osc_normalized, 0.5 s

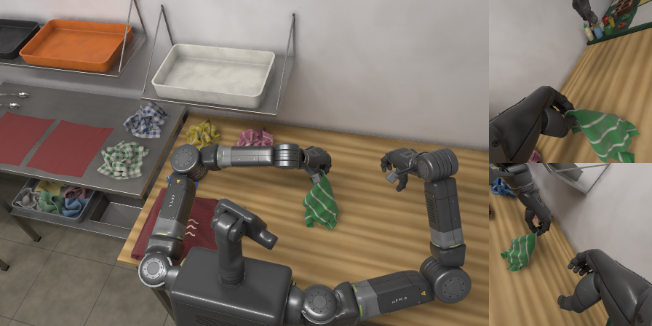R 479 -369 291, 5 3 -100, 84 53 5, 57, tips 15 11 124, 21 83 125, 4 83 125, -13 84 122, -28 85 110. L 523 -157 192, 9 -6 -99, -80 59 -11, 0, tips 15 -46 121, 21 -59 125, 4 -57 124, -12 -55 122, -28 -56 109. Base. Camera -302 -248 1293, 58 25 -78, 27 -96 -10

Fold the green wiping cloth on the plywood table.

[0.000, 0.000, 0.000, 0.000, 0.000, 0.000, -0.20, 0.000, 0.000, 0.000, 0.000, 0.000, 0.000, 0.000, 0.000, 0.000, 0.000, 0.000, 0.000, 0.000, 0.000, 0.000, 0.370, -0.014, -0.368, -0.014, -0.031, -0.024, 1.00, 0.000, 0.000, 0.000, 0.000, 0.000, 0.000, 0.000, 0.000, 0.000, 0.000, 0.000, 0.000, 0.000, 0.000, 0.000, 0.000, 0.000, 0.000]
